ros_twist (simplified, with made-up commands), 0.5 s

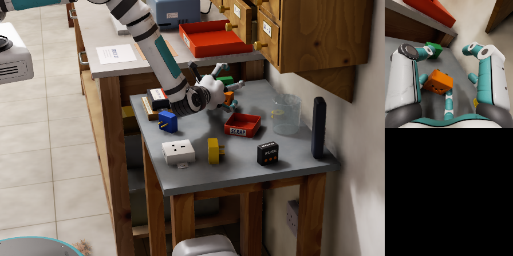R 743 -131 73, 79 59 -17, 53 -79 -31, 98, tips 0 -56 147, 53 -17 147, 32 44 147, -35 49 147, -57 -17 147. Base. Camera -78 -1810 872, 35 82 -45, 92 -40 -3

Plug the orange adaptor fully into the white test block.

twist: {linear: {x: -0.005, y: -0.003, z: 0.020}, angular: {x: 0.00, y: 0.00, z: 0.00}}
gripper: {position: 0.097}
thumb: {thumb_x: 0.000, thumb_y: 0.000, thumb_z: 0.000}
index: {index_x: 0.000, index_y: 0.000, index_z: 0.000}
middle: {middle_x: 0.000, middle_y: 0.000, middle_z: 0.000}
ring: {ring_x: 0.010, ring_y: -0.008, ring_z: 0.000}
little: {little_x: 0.013, little_y: -0.002, little_z: 0.000}
cmd_vel: {linear: {x: 0.000, y: 0.000}, angular: {z: 0.000}}
